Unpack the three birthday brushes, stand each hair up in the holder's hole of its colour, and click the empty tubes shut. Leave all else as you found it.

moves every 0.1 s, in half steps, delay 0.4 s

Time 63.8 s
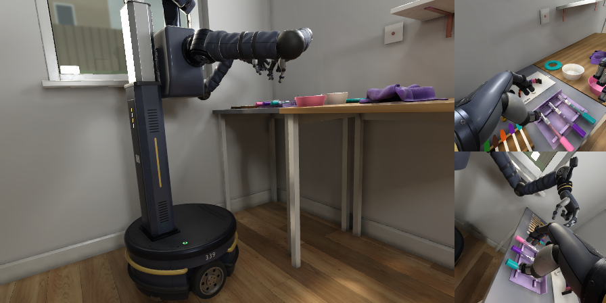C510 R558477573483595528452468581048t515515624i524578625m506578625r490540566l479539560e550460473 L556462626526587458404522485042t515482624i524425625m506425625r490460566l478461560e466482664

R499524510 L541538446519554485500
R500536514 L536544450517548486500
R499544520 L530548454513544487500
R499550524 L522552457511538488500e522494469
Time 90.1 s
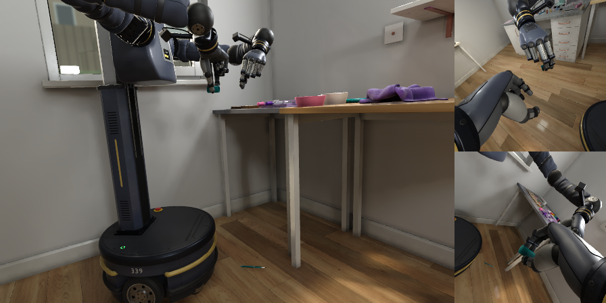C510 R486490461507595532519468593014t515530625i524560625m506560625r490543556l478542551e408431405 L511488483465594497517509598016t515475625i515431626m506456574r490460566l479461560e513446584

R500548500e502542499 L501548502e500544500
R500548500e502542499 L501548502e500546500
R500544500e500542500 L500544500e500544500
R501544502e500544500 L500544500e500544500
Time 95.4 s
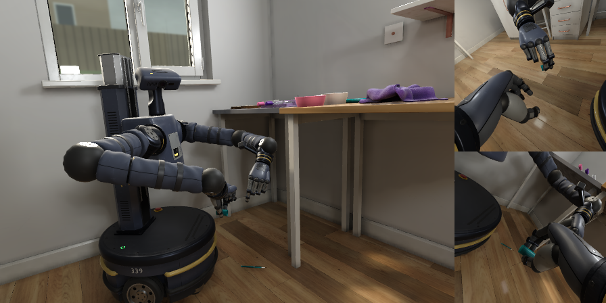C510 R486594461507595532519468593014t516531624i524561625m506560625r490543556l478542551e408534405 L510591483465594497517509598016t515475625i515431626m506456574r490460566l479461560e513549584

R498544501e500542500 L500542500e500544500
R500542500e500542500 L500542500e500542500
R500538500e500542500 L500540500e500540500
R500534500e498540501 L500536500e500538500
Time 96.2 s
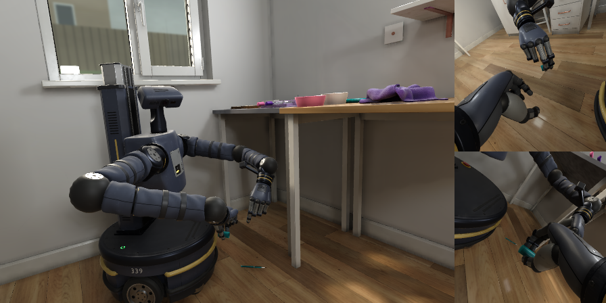C510 R486614461507595532519468593014t515531625i524561625m506560626r490543556l478542551e409553405 L511611483465594497517509598016t515475625i515431626m506456574r490460566l479461560e513569584

hold
hold
L498508508t500499500i500502500
L500518519
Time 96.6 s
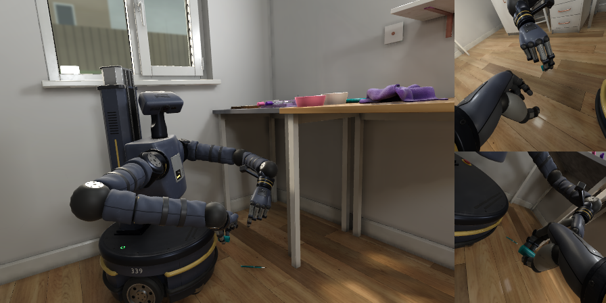C510 R486616461507595532519468593014t515531625i524561625m506560626r490543556l478542551e408557405 L511614483465594497517509598016t515475625i515431626m506456574r490460566l479461560e513573584

L500532533
L498544544
L498556559500502500500
L499564568502502499500
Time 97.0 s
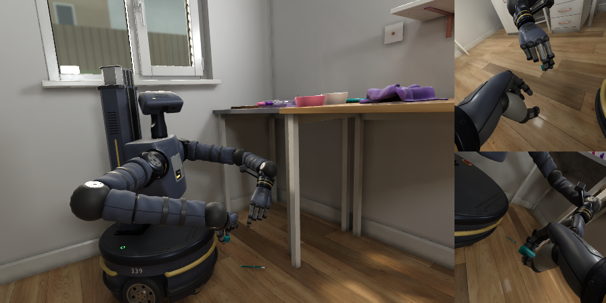C510 R486617461507595532519468593014t515531625i524561625m506560626r490543556l478542551e408557405 L510614484465594497517509598016t515475625i515431626m506456574r490460566l479461560e513573584

L500568572503502501500e493530562
L498568573e490528562
L498568573e486530562
L498568573502502499500
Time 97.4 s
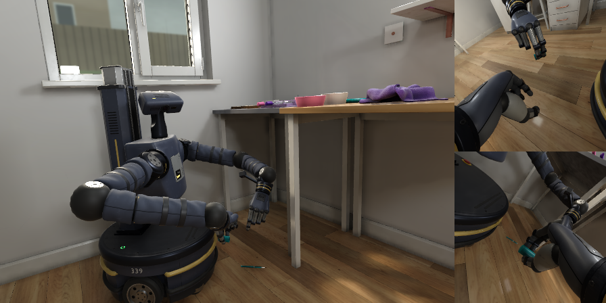C510 R486617461507595532519468593014t515531625i524561625m506560626r490543556l478542551e408557405 L510622491465594497517509598015t515474625i515432626m506456574r490460566l479461560e513579594

L498570573
L500568572
L500568572501502502500
L498568573503502501500
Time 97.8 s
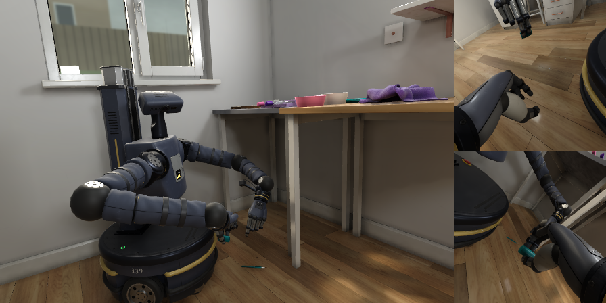C510 R486617461507595532519468593014t515531625i524561625m506560626r490543556l478542551e408557405 L510636507465594499518508598015t515474625i515432626m506456574r490460566l479461560e510585607

L498568573e476520544
L498568570502502499500e476518540
L499568568e476522533
L501566564e476524525
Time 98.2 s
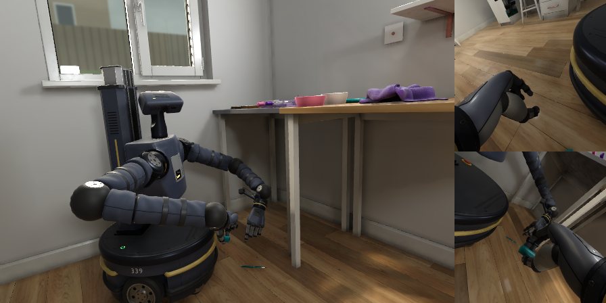C510 R486617461507595532519468593014t515531625i524561625m506560626r490543556l478542551e408557405 L510653525465594500519507598015t515474625i515432626m506456574r490460566l479461560e505592619

L505564552e480524513
L508562538
L512558521502502499500
L516554506
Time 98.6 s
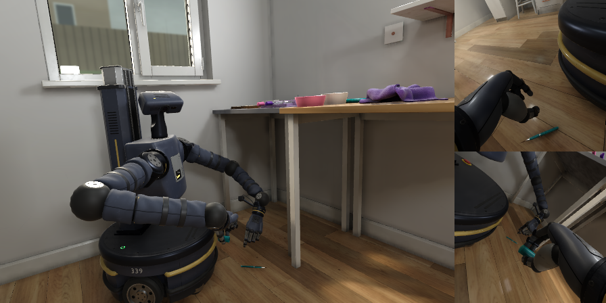C510 R486617461507595532519468593014t515531625i524561625m506560626r490543556l478542551e408557405 L509668540466594501520506598015t515474625i515432626m506456574r490460566l479461560e500597628

L519552497500500500500
L518552495
L517544496
L513536498
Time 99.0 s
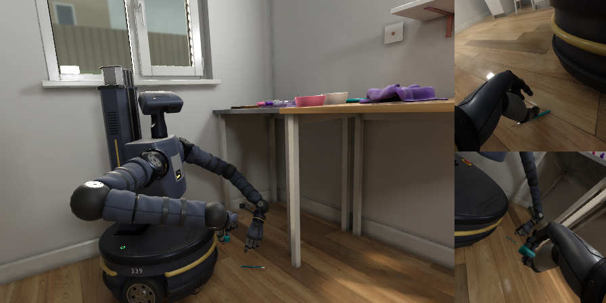C510 R486617461507595532519468593014t515531625i524561625m506560626r490543556l478542551e408557405 L511681549466594502521505598015t515474625i515433626m506456574r490460566l479461560e496603628

L511526498
L506518498
L504508499
hold
